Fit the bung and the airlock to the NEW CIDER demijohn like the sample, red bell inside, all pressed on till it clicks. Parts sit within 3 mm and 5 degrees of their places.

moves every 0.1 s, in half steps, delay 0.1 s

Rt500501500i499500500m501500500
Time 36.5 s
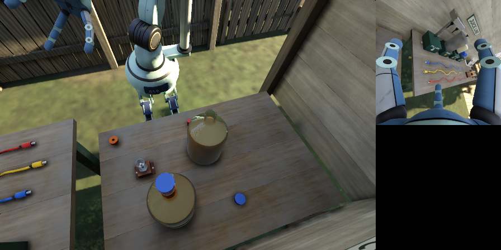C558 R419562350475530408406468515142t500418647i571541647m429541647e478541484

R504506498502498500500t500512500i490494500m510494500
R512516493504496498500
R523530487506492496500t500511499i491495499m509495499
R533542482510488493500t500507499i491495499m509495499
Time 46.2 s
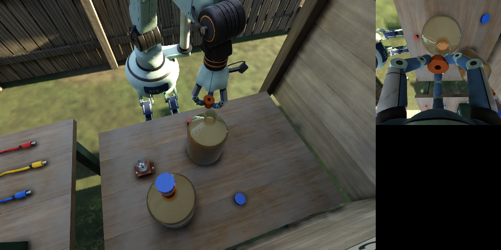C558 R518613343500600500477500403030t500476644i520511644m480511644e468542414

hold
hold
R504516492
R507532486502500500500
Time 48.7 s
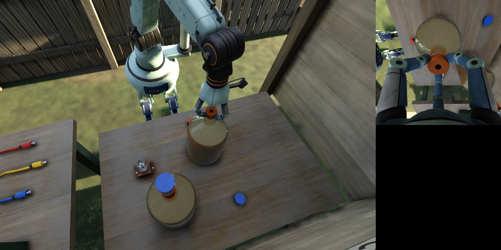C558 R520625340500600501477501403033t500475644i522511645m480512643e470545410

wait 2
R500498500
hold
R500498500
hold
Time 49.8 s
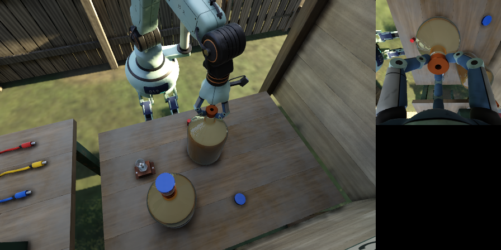C558 R520622340500600501477501403033t500475644i522511645m480512643e470545410

R500472500
R500476500
R500486500
R500496500
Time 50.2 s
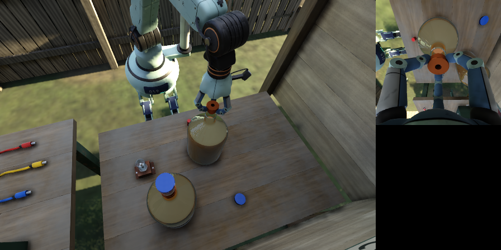C558 R520616340500600501477501403033t500475644i523511645m480512643e470544411

hold
hold
R500512500
R500526500m541477464
R500530500
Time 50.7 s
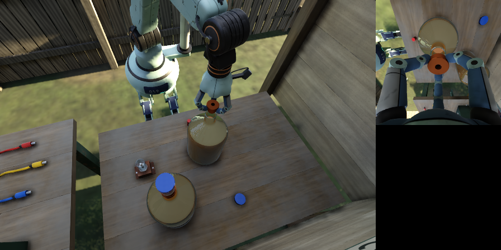C558 R520617340500600501477501403033t500475644i523511645m480512643e470544411

R500526500
R500522502
R500520502
R502516500
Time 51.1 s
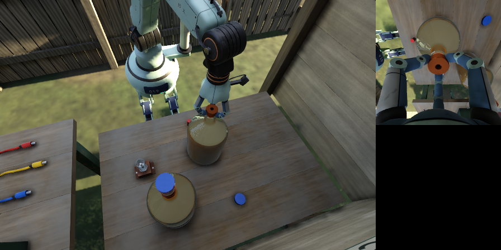C558 R520624341500600501477501403033t500475644i523511645m480512643e470545410

R500514500
R500508500
hold
hold
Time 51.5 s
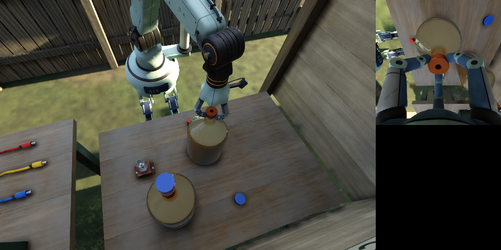C558 R520626341500600501477501403033t500475644i523511645m480512643e470545410

R500514500
R500528500
R502538500
R502546500m539476467
R504546500
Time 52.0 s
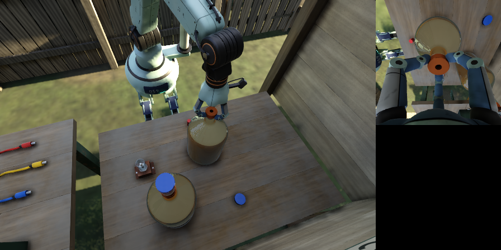C558 R520626341501600500477500403033t500475644i523510644m481512642e470545410

R504542500
R504528500
R504512500
R502502500
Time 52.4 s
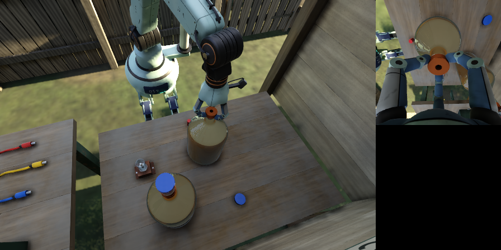C558 R520626341500600500477500403033t500475644i523511644m481512642e470545410

R502498500
hold
Rm541476464
hold
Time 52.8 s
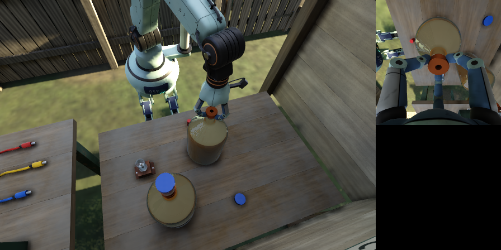C558 R520626341500600501477501403033t500475644i522512644m480512643e470545410

hold
R500498500
hold
R500498500
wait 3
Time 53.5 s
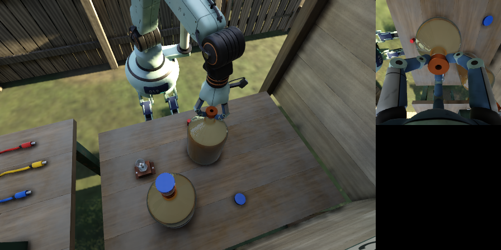C558 R520625341500600501477501403033t500475644i522512644m480512643e470545410

R500488500
R500478500
R500470500
R500468500
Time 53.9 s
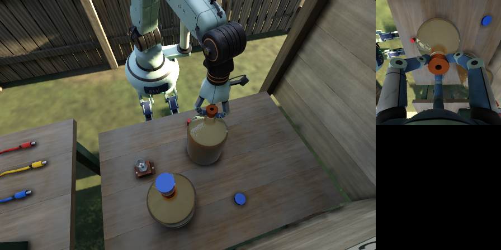C558 R520622341500600501477501403033t500475644i522512644m480512643e470545410

R500470500
R500474500
R500484500
hold
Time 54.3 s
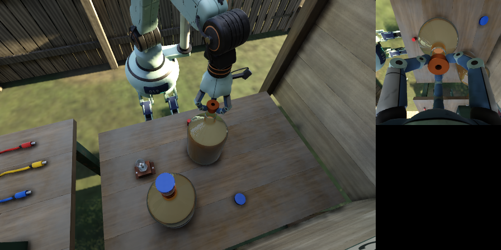C558 R520616341500600501477501403033t500475644i522512644m480512643e470544411

R500500500
Ri458475464m542477464
R500502500
R500514500
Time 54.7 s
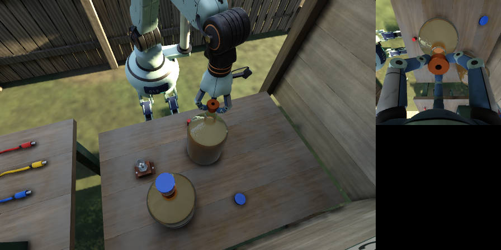C558 R520616341500600501477501403033t500475644i523511645m480513643e470544411

R500526500t500534479i456477462
R500530500
R500528500i453478461m537474465
R498524500
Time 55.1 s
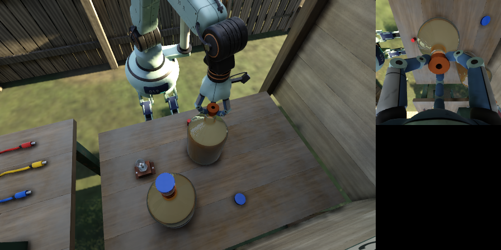C558 R520621341500600501477501403033t500475644i525509645m483514643e470545410

R498522500
R500518500
R502514500
R502508500
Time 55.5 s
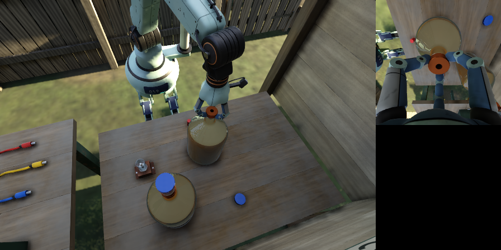C558 R520626341500600501477501403033t500475644i524510645m482514643e470545410

Ri454479461m538474464
hold
hold
R502518500
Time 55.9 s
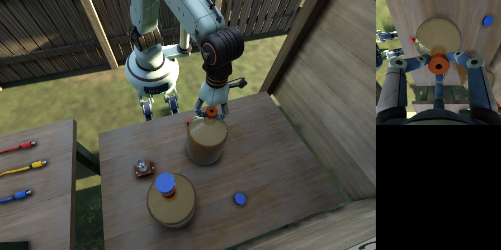C558 R520626341500600501477501403033t500475644i524510645m482513643e470545410

R502530500
R502542500t500535478i455478462m538475466
R504552500
R504552500m538476470
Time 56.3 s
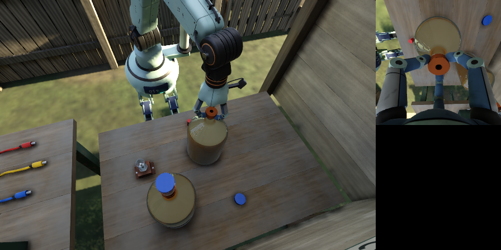C558 R519627341501600499477499403033t500475644i524510644m482513641e470545410

R504548500
R504530500
R504512500
R502504498
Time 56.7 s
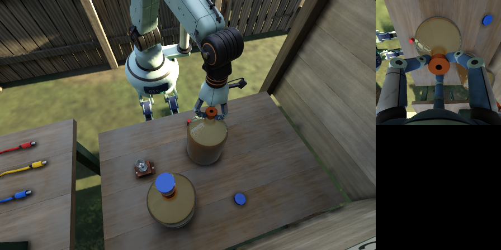C558 R520626341500600500477500403033t500476644i524510645m482514642e470545410

R502500498t500534479m538475468
R502498500
Rm539475466
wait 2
R502498500
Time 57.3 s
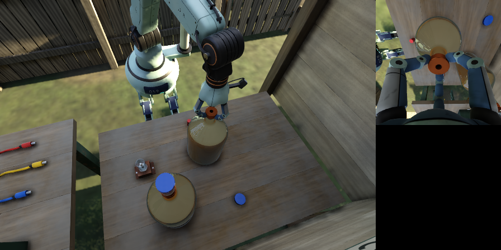C558 R520626341500600501478501403033t500475644i524510645m481514643e470545410

R502496500
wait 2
Rt500519491i474487485m523485486
Rt500500499i499500500m501500500
Rt500498500i501501500m499501500
R502498500t500497500i502501500m498501500
Rt500499500
hold
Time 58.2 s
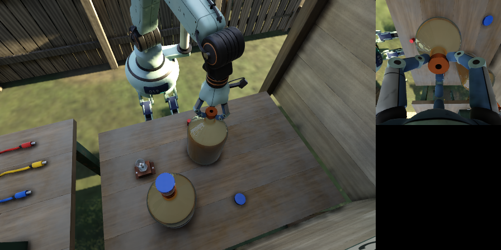C558 R520626341500600501477501403040t500472644i526512645m478515644e470545410

R500492500t500498500i502501500m499501500
R500480500
R498462500t500499500
R494444500498500498500t500499500i502502500m497501500
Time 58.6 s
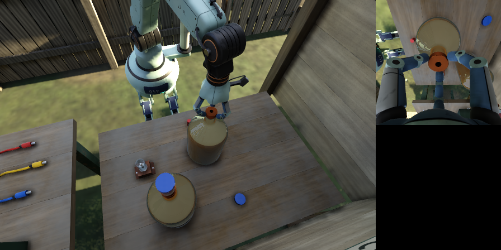C558 R520623341500600501477501403043t500470644i528513645m477516644e470545410

R480432501490502495500t500497502i502503501m495501502
R458428502481504489500t500496502i502504501m494501502
R436434503475504487500t500496502m495501502
R420452506471506487500
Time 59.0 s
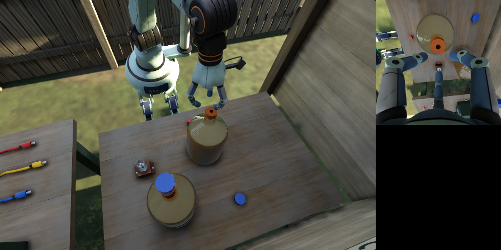C558 R514608340506599491475493403050t500467646i530516646m472517646e464540417

R414476508469508488500t500498500i501501500m498500500
R410496509467508488500t500499500m498500500
R410516507470510492500i501501500
R410532505472512493500
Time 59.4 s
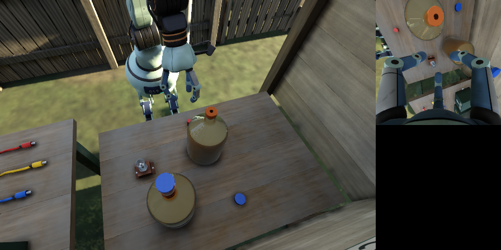C558 R492605341515593465467471410054t500465646i531517646m470517646e449532442

R416550496478512497500
R421562490488512503500
R427572482494514504500
R433580473498514504500
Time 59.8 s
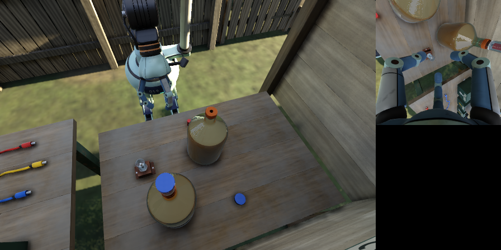C558 R477615340512588454460462416055t500465646i531518646m469517646e448531449

R442582469504512504500
R448584463512512503500
R454582460520512505500
R462576460528510505500
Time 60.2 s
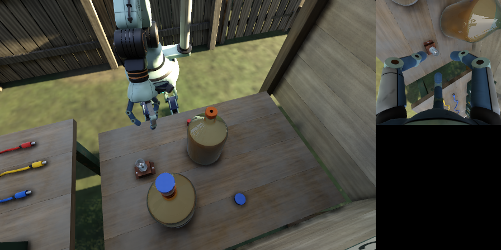C558 R463636332506592461453468418055t500465646i531518646m469517646e452534431

R468570458532510504500
R470572454534510504500
R471576449532508502500
R471580447530506502500
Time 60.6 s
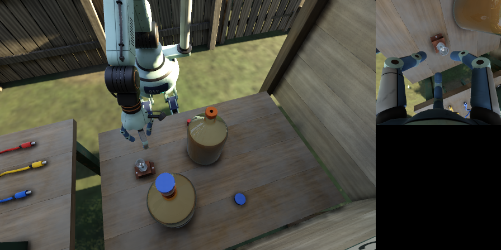C558 R457650324502598482448486416055t500465646i531518646m469517646e453540413

R473576449526504503500
R480566455518504501500
R486552465508502500500
R491536474502500500500
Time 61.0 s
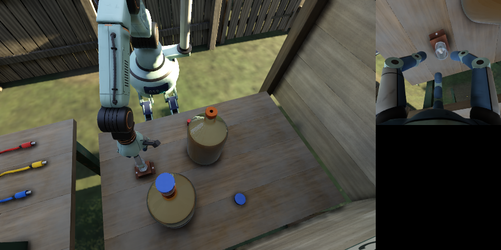C558 R451665314500600500445500416055t500465646i531518646m469517646e452555390

R493522486
hold
R500500498
hold
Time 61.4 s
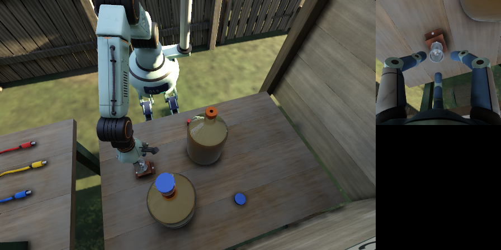C558 R450669312500600500445500416055t500465646i531518646m469517646e451560385

R500500500
R500508502
R500524506
R502540508
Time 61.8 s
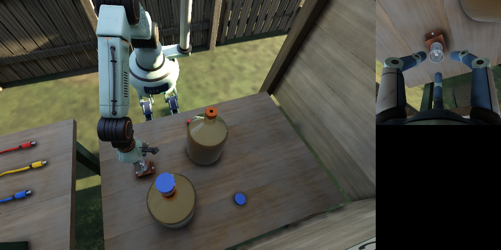C558 R450672312500600500445500416055t500465646i531518646m469517646e451561385

R502554506
R500558502
R500554500
R500544500t500504500i496498500m504498500
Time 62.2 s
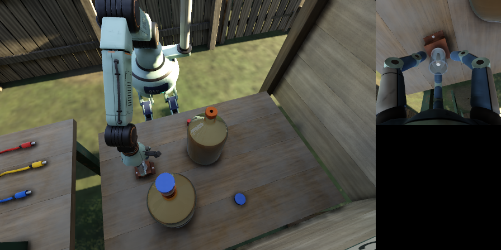C558 R451682313500600500445500416055t500465646i531518646m469517646e452564382

R500530502
R500514500t500501500i499500500m501500500
Rt500510497i487493496m512493496
Rt500501500i499500500m501500500
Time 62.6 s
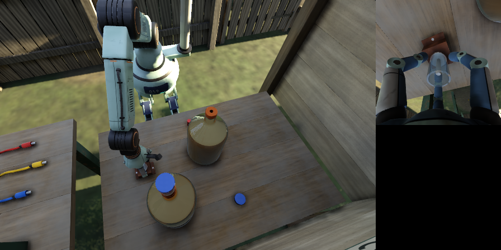C558 R451688313500600500445500416048t500468646i528516646m472516646e452568379

Rt500509497i488493496m512493496
Rt500520492i477486488m524486488
Rt500534481i461477470m539478470
Rt500536477i460477464m540477464
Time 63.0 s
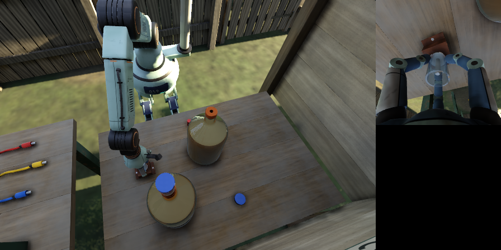C558 R451688313500600500445500416032t500475644i520511644m480512644e452568379

Ri460478465m539477465
hold
Rt500534478m539476465
hold
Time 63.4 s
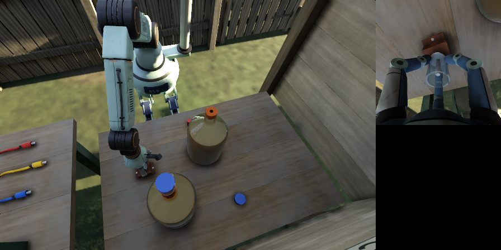C558 R451687313500600500445500416030t500477644i519512644m480512644e452568379

hold
R500488500
R500472500
R500454502
R500438502
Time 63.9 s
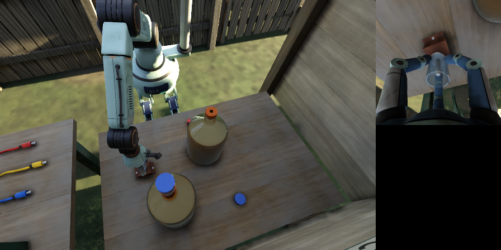C558 R451683313500600500445500416030t500477644i519512644m480512644e452566380

R504418506496498500500
R513406511490496501500
R523406523482492501500
R532418530476488499500
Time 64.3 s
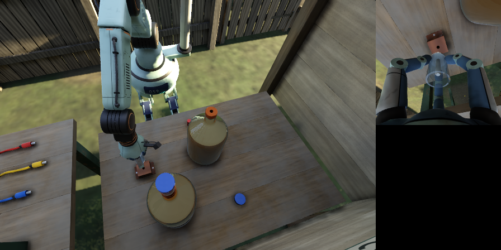C558 R453665315500600494447495415030t500477644i519512644m480512644e452556389

R536424532472484499500
R536432532472484499500
R536436532472482499500
R536440530472482499500
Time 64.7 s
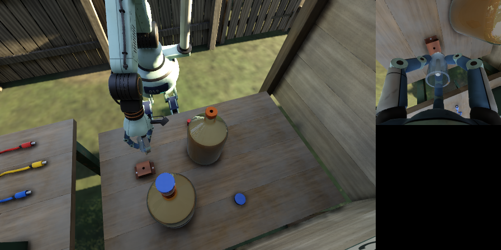C558 R461647322503595470459474412030t500477644i519512644m480512644e454540414

R538440530474482499500
R542436530476480499500
R548428532480478501500
R550424529488478503500
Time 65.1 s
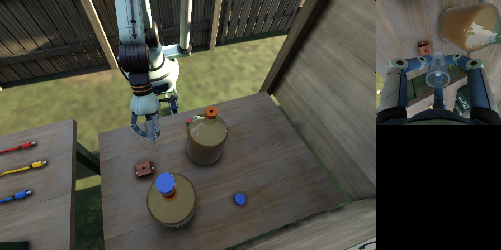C558 R469635327508589455471459413030t500477644i519512644m480512644e453535427

R553424527496476504500m539475465
R557424523504476506500
R557432519514478507500
R557440513522480509500
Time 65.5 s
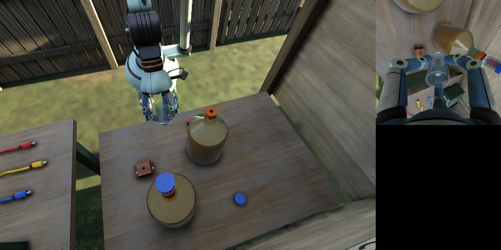C558 R481618333512589456488457410030t500476644i519512644m480512644e451532439

R559448509524480509500
R561454509526480509500
R565462511529482511500
R571468510529484511500
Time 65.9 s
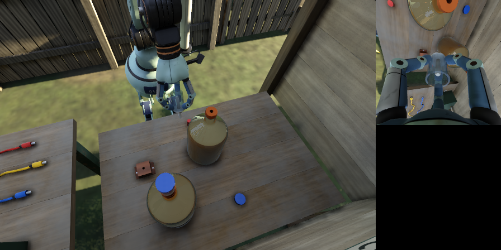C558 R494607336510596475504474403030t500476644i519512644m480512644e453533433

R579476508529486511500
R579486508527488511500
R575498508520492509500
R567506509514494507500
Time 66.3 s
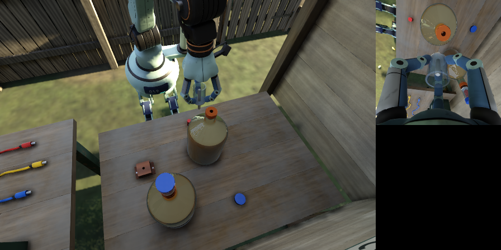C558 R511602339503600495515495401030t500476644i519512644m480512644e462539418

R548510508508498504500
R530512506
R516508503
hold
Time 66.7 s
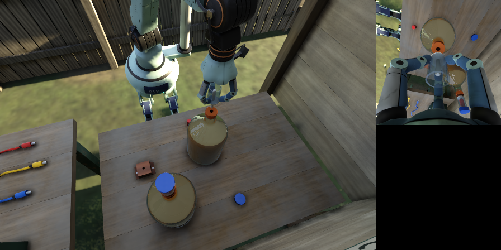C558 R520604340500600501516500401030t500476644i519512644m480512644e470544411

hold
hold
R498516500
R498530500
R498534500
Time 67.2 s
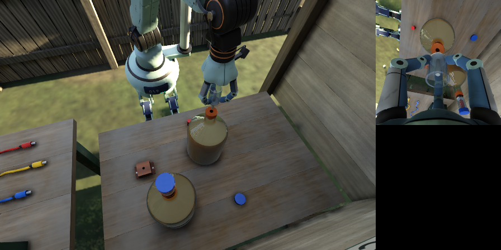C558 R520606340501600500516500401030t500477644i519512644m480512644e470544411

R498532500
R498528500
R500524500
R500522500
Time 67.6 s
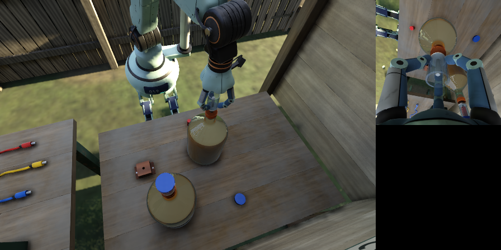C558 R520613340501600501516500401030t500476644i519512644m480512644e469544411

R500518500
R500508500
hold
hold
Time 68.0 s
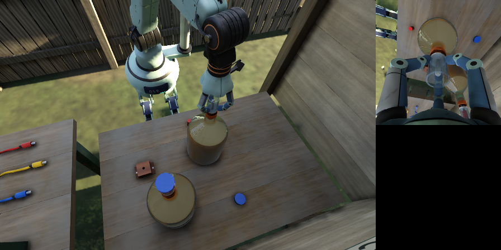C558 R520616340501600500516500401030t500477644i519512644m480512644e470544411

R500514498
R500524498
R500532500
R500538498
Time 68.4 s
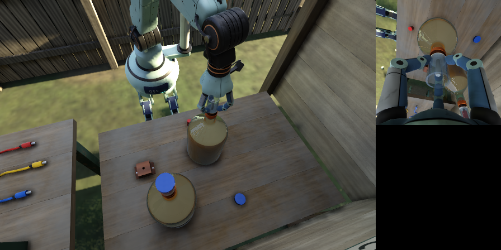C558 R520616341501600500516500401030t500477643i519512643m480512643e470544411

R500536498t500533479m540476466
R500534498
R500522498
R500508498
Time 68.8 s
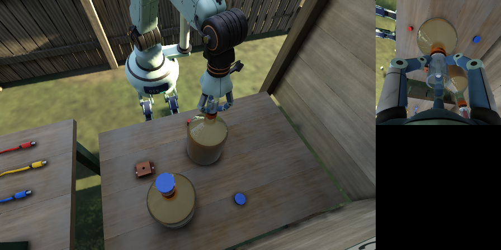C558 R520617341502600499516499401030t500477643i519512643m480513643e469544411

R500502498
R498496498
R498496498
hold
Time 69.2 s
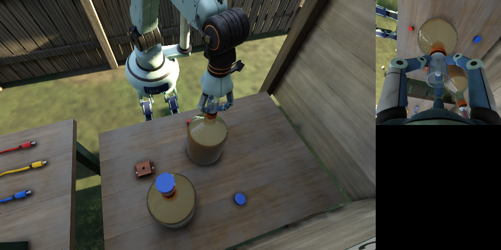C558 R520616340501600501516500401030t500477643i519512643m480512644e470544411

hold
Rt500518491i477486486m523486486
Rt500499500i499500500m501500500
Rt500498500i501501500m499501500
Rm499501500
R498492500
